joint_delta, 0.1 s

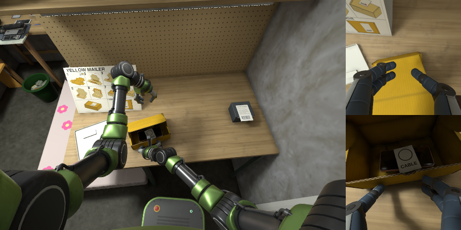R joints -47 3 70 42 -30 76, 447 162 42, 59 19 -79, 31 -95 1, 75, tips 0 -47 146, 12 45 147, -12 45 147. L joints 4 25 80 41 -98 99, 631 188 227, 5 0 -100, 11 -99 0, 30, tips 0 24 145, 12 -23 147, -12 -23 147. Torso joints 784. Base. Camera 102 6 974, 51 4 -86, 7 -100 0

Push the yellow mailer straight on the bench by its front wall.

R495519477467527546501t500500500i500500500m500500500 L500500500500500500501t500500500i500500500m500500500 B500500500
